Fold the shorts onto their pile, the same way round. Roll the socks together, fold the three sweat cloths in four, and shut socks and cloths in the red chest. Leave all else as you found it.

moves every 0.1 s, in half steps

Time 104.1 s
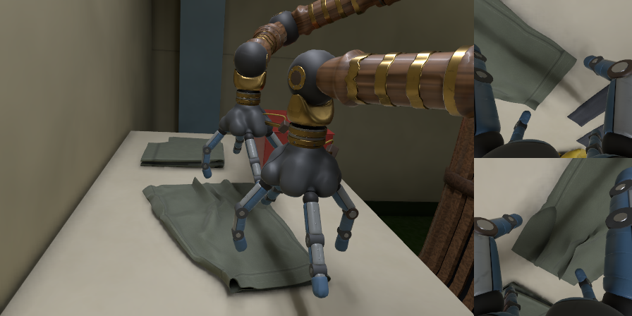C519 R510583470500600500401500488157t500411678i643478657m500588679r356500660e540492567 L531583388499600500599501512158t500589679i640480661m500412679r355500659e600497312

R490438508i503516500e487462506 L504436491i504516498
R492424502i504514498e485460505 L502424497i506514497
R493418500i505510497e485460505 L504420498i505510496
R493418500500500500500i501508499e484458502 L502418497i505507496
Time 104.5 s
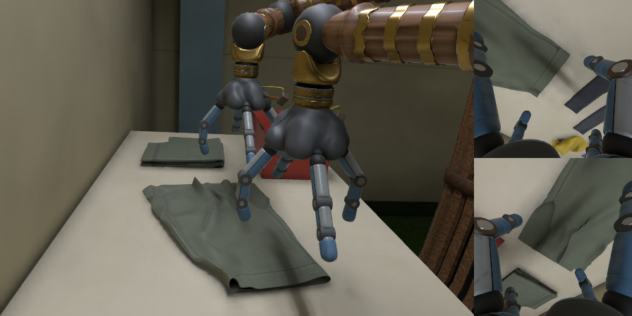C519 R507566471500600500401500489157t500411678i647496657m500588679r356500660e538484570 L531566387500600500599500512158t500589679i644497659m500411679r355500659e599490308

R492418502e486458500 L502418497
R493418500e487460501 L503418499
R493418500i503501497e487460499 L503418499
R493418500e487458499 L501418498
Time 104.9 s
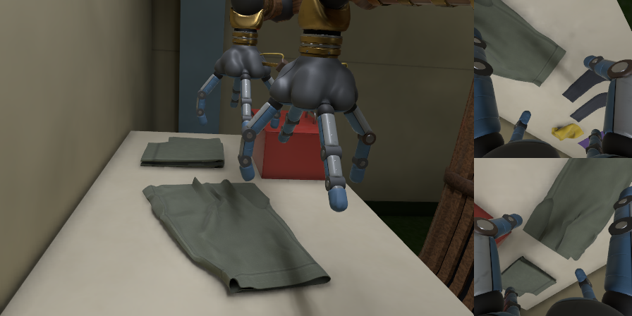C519 R505548471500600500401500489157t500411678i642500661m500588679r356500660e535474571 L531548387500600500599500512158t500589679i646500658m500411679r355500659e598481306

R493418500e488460497 L501418498
R493424503e489462495 L504424498
R497454501e492474497 L504454498
Ri504500496
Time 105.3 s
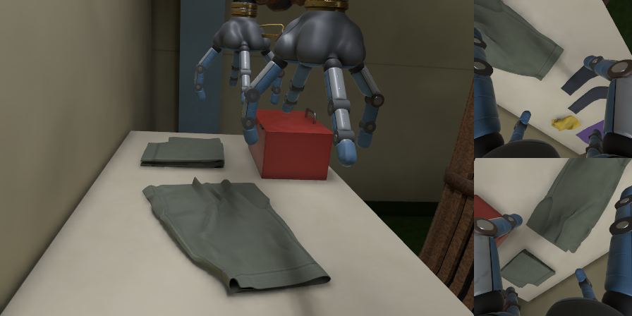C519 R504535471500600500401500489157t500411678i643500660m500588679r356500660e534466571 L532535387500600500599500512158t500589679i646500658m500411679r355500659e596473305

L502500501
hold
R502498501
hold
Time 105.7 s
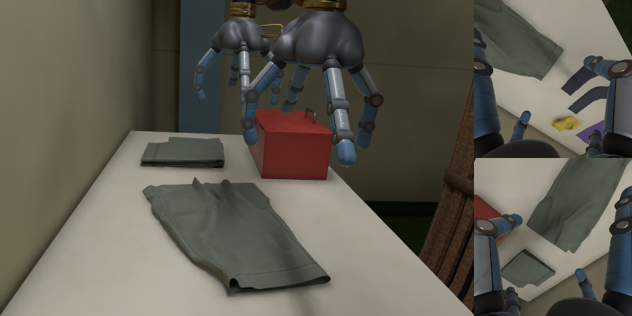C519 R504535471500600501401500489157t500411678i643500660m500588679r356500660e534466571 L531536387501600500599499512158t500589679i646500658m500411679r355500659e596473305

L503500499
hold
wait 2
R493508500t500506500i503500497m500494500r498500498 L496508502t500494500m500506500
R486516500500498500500t500512500m500489500 L491516503500498500500t500489500m500512500
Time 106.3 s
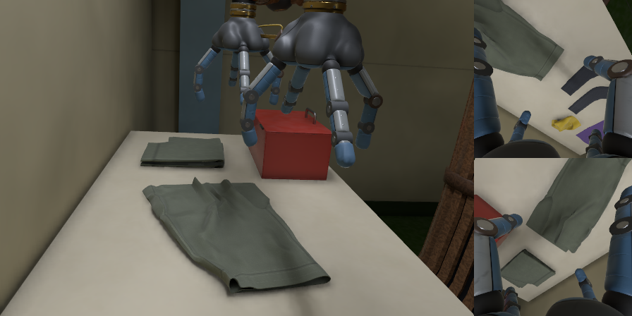C519 R503536471500600501401500489155t500412678i643500660m500587679r356500660e534466571 L531537387501600500599499512156t500588679i646500658m500412679r355500659e595474305

R481520500t500512500m500488500 L488520504500496500500t500489500m500513500
R481520500500498500500m500488500 L486520503499496502500t500492500m500512500
R483518501499498502500t500504500m500488500 L488520504499496502500t500495500m500512500
R483518501499498502500t500503500m500488500 L488518504t500496500m500512500
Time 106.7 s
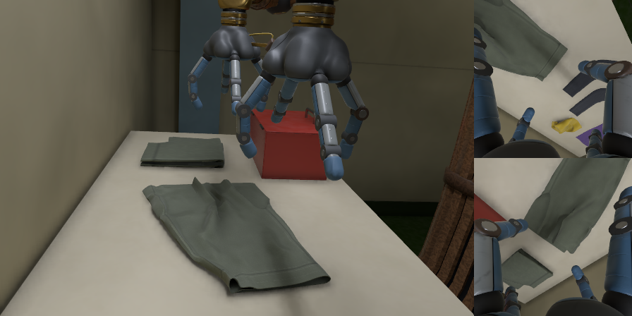C519 R498541471500600500401500487129t500424678i642500661m500573679r357500660e533469570 L528541387501600500599499515129t500576679i646500658m500427679r355500659e594476307

R483518501t500505500m500488500 L488518504502496501500t500495500m500512500
R481518500500498500500t500508500m500488500 L488518504t500493500m500512500
R481518500t500511500m500488500 L489520502500496500500t500489500m500512500
R482520498501498503500t500512500m500488500 L489520502499496502500t500488500m500512500
